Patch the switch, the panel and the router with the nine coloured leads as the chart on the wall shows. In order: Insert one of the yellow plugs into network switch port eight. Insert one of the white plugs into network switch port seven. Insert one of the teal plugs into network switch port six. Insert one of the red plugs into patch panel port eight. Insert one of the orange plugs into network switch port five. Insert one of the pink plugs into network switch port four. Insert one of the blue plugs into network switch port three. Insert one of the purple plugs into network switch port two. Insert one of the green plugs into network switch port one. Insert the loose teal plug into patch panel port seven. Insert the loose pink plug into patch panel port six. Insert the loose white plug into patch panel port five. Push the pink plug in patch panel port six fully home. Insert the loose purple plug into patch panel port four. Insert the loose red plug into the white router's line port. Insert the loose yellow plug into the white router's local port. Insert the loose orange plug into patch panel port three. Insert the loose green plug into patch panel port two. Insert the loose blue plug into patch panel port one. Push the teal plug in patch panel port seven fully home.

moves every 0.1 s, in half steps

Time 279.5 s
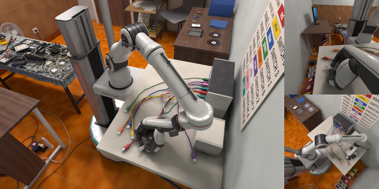C546 R490670332464584460431505572000t524551654i526582657m509562598r486558587l470557578e485585416

R504504498477500475500
R502504499485498483500
R501502502492498488500
R499502503501500497500
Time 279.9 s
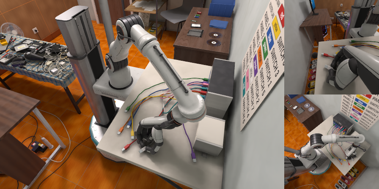C546 R491671332474583451432520571000t524551654i526582657m509562597r486558587l470557578e480579422

R499502503509500505500
R500504500511500508500
R498504501511500508500
R497506504509500509500
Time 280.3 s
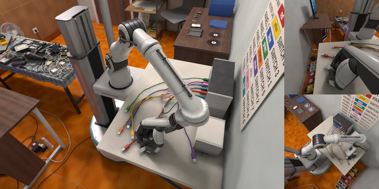C546 R491672332469585457431511572000t525551654i526582657m509562597r486558587l470557578e482582419

R497506504509500509500
R497506504509500509500
R495506503509500509500
R495508504509500509500
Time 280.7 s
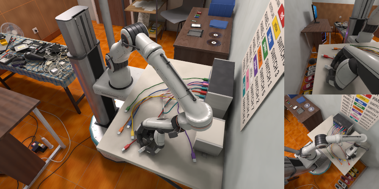C546 R491672332464585463431502572000t526551653i526582657m509562597r486558587l470557578e485585416

R497508504506502508500
hold
hold
R497508504503500501500
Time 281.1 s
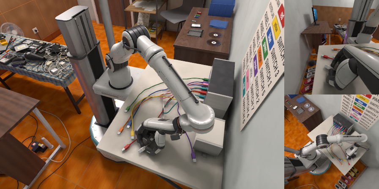C546 R491672332461585464431499572000t526551653i526582656m509562597r486558587l470557578e486587414

hold
hold
R497500504503496501500
R499494503505490502500
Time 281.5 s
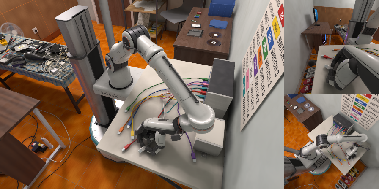C546 R491672333462586465429497571000t525551654i526582657m509562597r486558587l470557578e486587414

R498492501508484507500
R495492498510476513500t499502500i500497499m500500499r500500499
R493496499511474515500
R494500501509476514500
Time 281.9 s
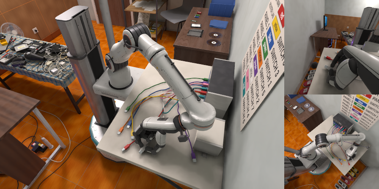C546 R490671332461585465419486557000t524551655i526581657m509562597r486558586l470557578e487586416

R496502502504484509500
hold
hold
hold
Rt500501499i500499499
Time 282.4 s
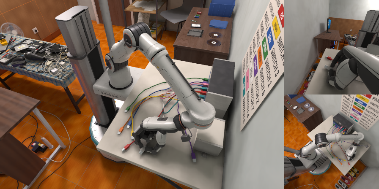C546 R490671332460585464416483552000t524550655i526581657m509562597r486558586l470557578e487586417

Rt500499500i500499500
R499494503500502500500i500501500
R499490503500506500500t500498500i500502500
R502484504500512500500t500497500i499503500
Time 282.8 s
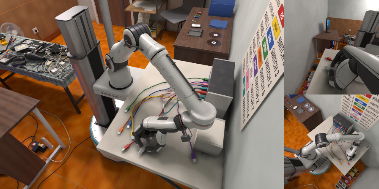C546 R490670332460585465418483554001t524549655i526582657m509562597r486558586l470557578e487586417

R507482506500516500500t500497500i499504500
R511486508500518500500t500496500i499505500m500500503r500500503l500499502
R511490508498516501500m500499505r500498504l500498504
R505496506498510501500m500500507r500499506l501498504
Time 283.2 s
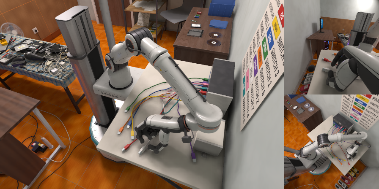C546 R492667334456584470425483564008t524545655i525587657m509561599r486557589l469556580e489590414

Ri500501500m500500503r500500503l501499503
Rt501500500m500500503r500500503l501500502
Rm499501503l500500502
hold
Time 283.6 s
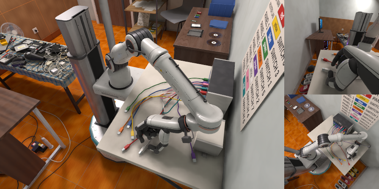C546 R492667334455584471426483565009t525545655i525589657m509561605r486557593l470555584e489590414

R498498501t500503500i500497500
R497500495500506500500t500501499i500498499r499501500
R495504489500510500500t500502499i500497499m500500497r499501498l501501498
R495510489t500504500i501496500m500500501r500500501l500501500
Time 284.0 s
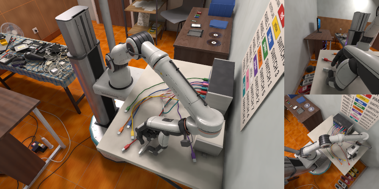C546 R491668332454584473429483568007t525546654i525587656m509562604r486557592l470556583e490593411

R495510494t500501500i500498500m501500500r501500500
R496508500500500500500t500501500i500498499m500500498r500500498l500500498
R496508502t500501500i500499500m500500501r500500501l501500501
R497506504t500501500i500498500m499500500r499500500l501500500
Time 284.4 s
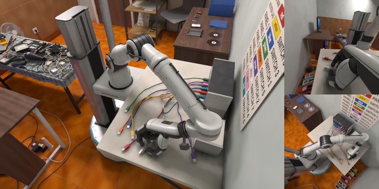C546 R491670332453584473429482568004t525548654i525584656m509562603r486557592l470556583e490594410

R495502504i500499501m500500502r500500502l500500502
R494502505i499500500
R494504505t500501500i500499500m500500497r500501497l500500498
R494504505t500502499i500498499m500500496r500500496l501501496
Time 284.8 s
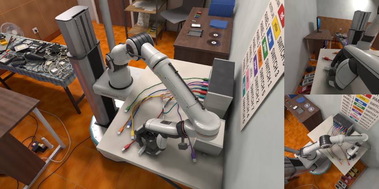C546 R490671332453584473429482568002t525549654i525584656m509562603r486557592l469556583e489593410

R494502505m500500495r500500496
R495502504t500500501i500500501m500500503r500500503l500500502
R495502504m500500503r500500503l500499504
Rl500500503
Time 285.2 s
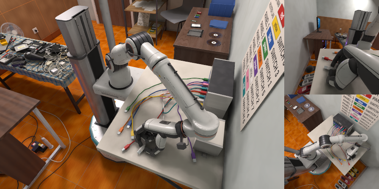C546 R489672333454584473429483568002t525550655i526584657m509561603r486557593l470556584e489593411

Rm500501502r500500501l501500501
R499500503
hold
Rt499503500i500496500
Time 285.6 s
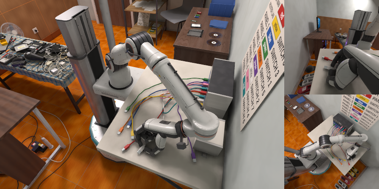C546 R489672333454584473429483568002t525550655i526584657m509562605r486557593l470556585e489593411

R499500503496500497500t499505500i500499500
R497500504495500494500t499501499i500499499
R497500504494500492500t500501499i501497498m500500498r500500498l500500498
R497500504491500491500m500500495r500500496l500500496
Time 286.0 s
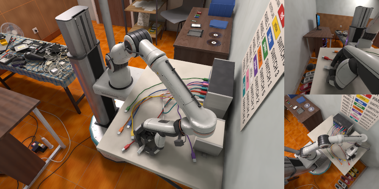C546 R489672333457585470429488569000t525551654i526583657m509562605r486557593l470556584e488590412

R497500504491500491500r500500496
R497500504490500489500m500500495r500500496l500500496
R497502504491500491500
R499502503494498492500i500498499m500500497r499501497l500501498
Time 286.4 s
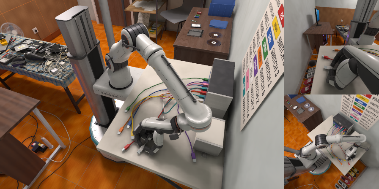C546 R489673333463585464428498569000t525551654i526583657m509562598r486557588l469556579e485586416

hold
R498500501499500498500
hold
hold
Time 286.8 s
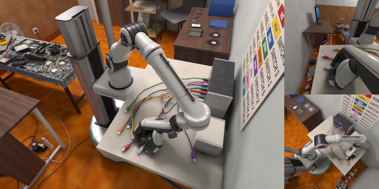C546 R489673333464586463428500569000t525551654i526583657m509562597r486558586l469557578e484584417

Rt499502499i500496498r500501500l501500500
Rt500506498i501492497r500501499l501500499
R500498500t501511495i502488494m500500498r500501498l501501498
R500496500t501512495i503487493m500500496r500501496l501501497
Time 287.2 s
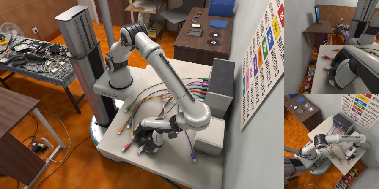C546 R489673333464586463428500569000t525552654i526582657m509562596r486558586l470557578e484584417

R498488501t501512495m500500496r500501496l500501497
R499480503t501508497i502490495m500500496r500501496l500501497
R499474503t500504499i500494497m500501496r500501497l500501497
R499470503r500502498
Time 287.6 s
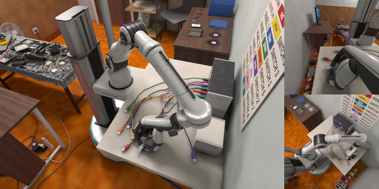C546 R489669333464586463428500569000t524552654i526582657m509563590r486560581l469559573e484584417

R498470501t501504499m500502498r499502498
R498474501t501505498m500501499
R498484501t501506498i501493497
Rt501505498i501494497
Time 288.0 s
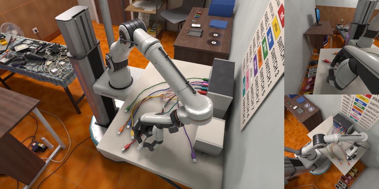C546 R489664333464586463428500569000t524552654i525582657m509564589r485561579l469559572e483582419

hold
hold
R506486513503492496500
R511474524505484491500
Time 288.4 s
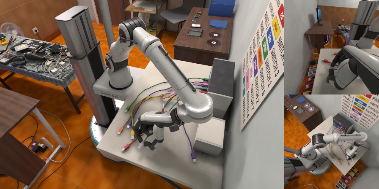C546 R490663335467587463425500566001t524551654i525582657m509564589r485561579l469559572e482581420

R514462533506478489500t501506498i501493496
R518458538507474488500t501507497i501492495
R523454544509472487500t502508497i502490495
R522456547509470487500t502510496i502489494
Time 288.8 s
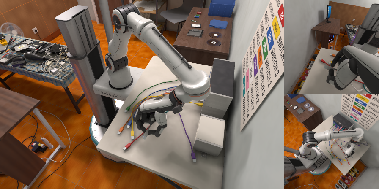C546 R495654343484591462413505549000t525552654i526582657m509564589r485561579l469559572e476572432

R524456546510468489500t502511495i502488493
R524456546511468490500t502512495i503487493
R525458548511468490500
R526462550509470491500
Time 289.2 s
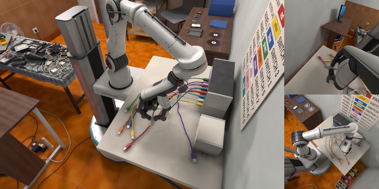C546 R501646352498594467405509529000t525552654i526582657m509564589r485561579l469559572e469565445

R527462549509470491500
R531464552509468491500
R532466554509466491500
R533468555507466492500
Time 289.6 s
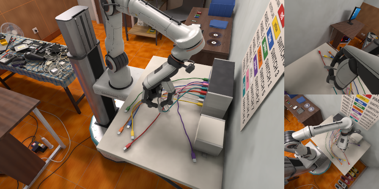C546 R509639364512596474401514506000t525552654i527582657m509564589r485561579l469559572e461562455

R534472559507466492500
R534474559506466493500
R538478562504466494500
R540482567503466492500
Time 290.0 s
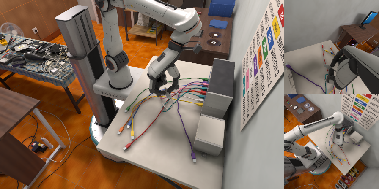C546 R517633378523596482404519480000t525552655i527581656m509564589r485561579l469559572e453560464

R544486570502466490500t502512494i501488493
R545490572500466491500
R547496575498468490500
R549500576497468488500
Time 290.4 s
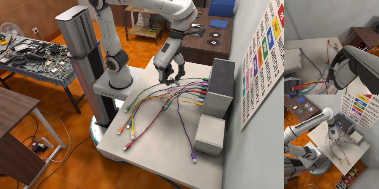C546 R528631394532594488413524456000t525552655i526580656m509564589r485561579l469559572e444560470

R551502575499466487500
R550504574498466486500
R550508574498466486500
R549512572499468483500
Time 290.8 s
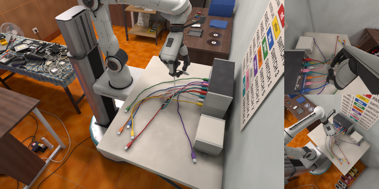C546 R541633413544590495432530433000t525552655i526580656m509564589r485561579l469559572e435561472

R549518566498468481500
R548524555497470479500
R552536535496476478500
R557544517496482478500
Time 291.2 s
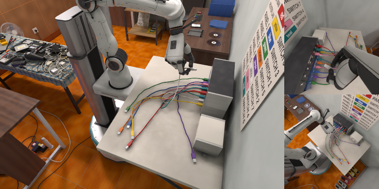C546 R554639424557582502452535420000t525552655i526580656m509564589r485561579l469559572e430562471

R558534501496488482500
R554520488499494489500
R543510484
R531504486501500497500
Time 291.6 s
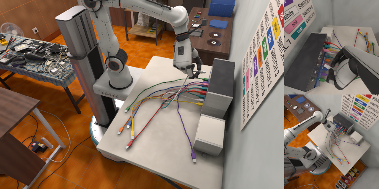C546 R565643422561579504457537417000t525552655i526580656m509564589r485561579l469559572e436561470

R515502491
R505500496499500498500t502511494i502490495
R497500499499500498500t502510495i502491496
R497498499t501506497i501495498m500500499l500500499
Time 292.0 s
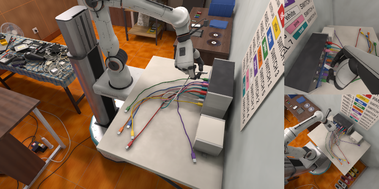C546 R566643422562578504458537417000t525552655i526581656m509564589r485561579l469559572e438561469

hold
R499498498500498500500
R503500496504492500500m500500501l501500500
R504500494510486502500
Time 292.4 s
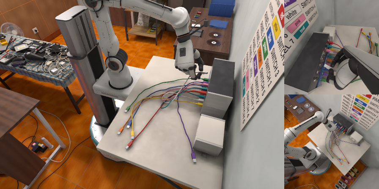C546 R566643421562578508462539416000t525552655i526581656m509564589r485561579l468559572e438561470

R503500492511482504500
R503500492511480504500
R504502494511482504500
R506500493511482504500
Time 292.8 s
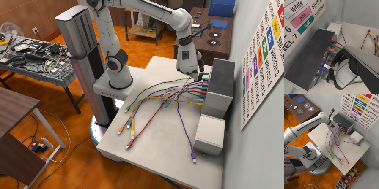C546 R567644421557579523472545415000t525552655i526581656m509564589r485561579l468559572e440561470

R504500494511482504500
R504500494511484504500
R504500494508490503500
Rt500506497i501494497
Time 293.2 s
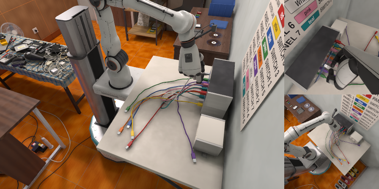C546 R568644420552579534480550416000t525552655i526581656m509564589r485561579l468559572e444560469

R502500499t500508497i501493497
Rt501509496i502492496
Rt501511495i502490495
Rt501512494i502489494
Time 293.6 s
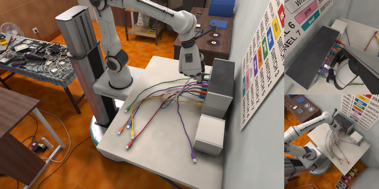C546 R568644420552579534479550416000t525552655i526581656m509564589r485561579l468559572e445560469

Rt501514493i502487493
R499502498507500497500t501512494i502488494
R497504499515500495500t501508496i502492496m500500499
R497506499520500495500t500507497i501493497
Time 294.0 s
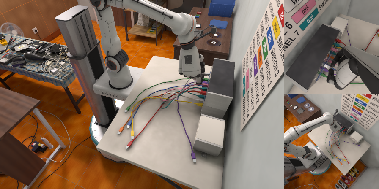C546 R568644421553575539481556419000t525552655i526580657m509564589r485561579l468559572e445560469

R497504499517500494500t501509496i502492496
R499504498512500497500t501510495i502491495
Rt501512494i502489494m500500501
R502502499t501513494i502488494
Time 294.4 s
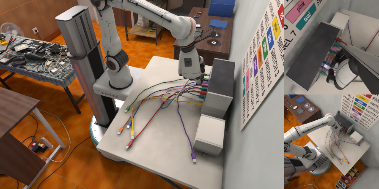C546 R569644421555571543481561423000t525552655i526580657m509564589r485561579l468559572e446560469

Rt501515493i502487493
hold
hold
Ri503486493
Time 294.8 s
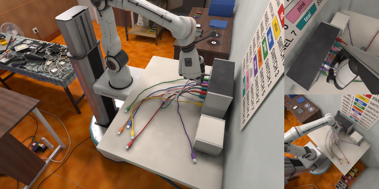C546 R569645421555572543481561423000t525552655i526580657m509564589r485561579l468559572e447560469

hold
hold
R504500498504500498500
R505500497506498499500
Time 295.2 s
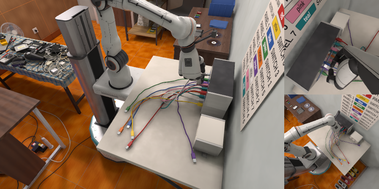C546 R569645421555571544481562424000t525552656i527580657m509564589r485561579l468559572e447560469

R505500497
R505500497
R505500497
R507500497
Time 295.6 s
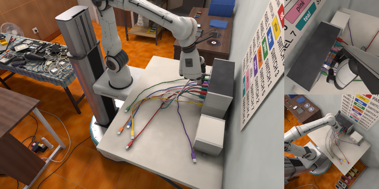C546 R570645420555571545481563425000t525552656i526580657m509564589r485561579l468559572e448560468

R507500497
R507500497501498497500
R509500496
R499500498500500500500
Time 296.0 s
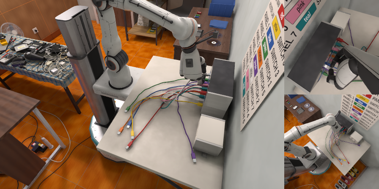C546 R570645420556570544480563425000t524552656i527580657m509564589r485561579l468559572e448560468

R497498499500498500500
R500498500
hold
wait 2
R502498499502496499500
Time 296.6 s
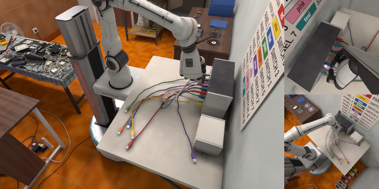C546 R570645420556571544480563424000t525552656i527580657m509564589r485561579l468559572e448560468

R504498498
R505498497502496499500
R507498497
R507498497501496497500
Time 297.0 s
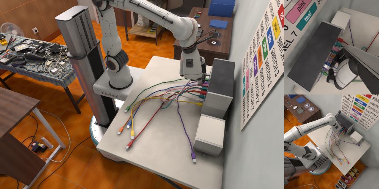C546 R570645420555570545481563425000t525552656i526580657m509564589r485561579l468559572e449560467

R509498496
R511498495
R513498494
R514498493
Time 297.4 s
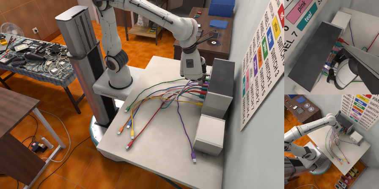C546 R571645420555570545482563425000t523552656i526580657m509564589r485561579l468559572e449560467

R502500499500500500500
R500498500500498500500
hold
hold
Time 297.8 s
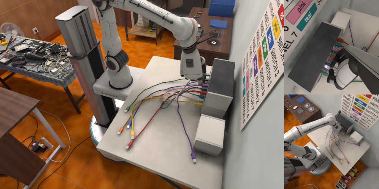C546 R571645420556570545481563425000t523552656i527580657m509564589r485561579l468559572e449560468

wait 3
R504498498499496498500
R505498497
R508498498
R512498497
